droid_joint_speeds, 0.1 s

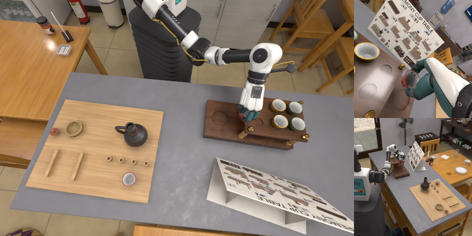R joints 60 0 66 -32 -102 47, 632 -323 207, 0 0 -100, 50 -87 0, 44, tips 15 17 124, 24 76 125, 7 75 125, -10 43 56, -22 42 51. Torso joints 348. Base. Camera 562 -728 791, -22 34 -91, 81 58 3

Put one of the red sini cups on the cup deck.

[0.26, -0.37, -0.61, -0.24, 0.16, 0.37, 0.70, 0.000, 0.000, 0.000, 0.000, 0.000, 0.000, 0.000, 0.000, 0.000, 0.000, 0.000, 0.000, 0.000, 0.000, 0.000, 0.000, 0.000, 0.000, 0.00]
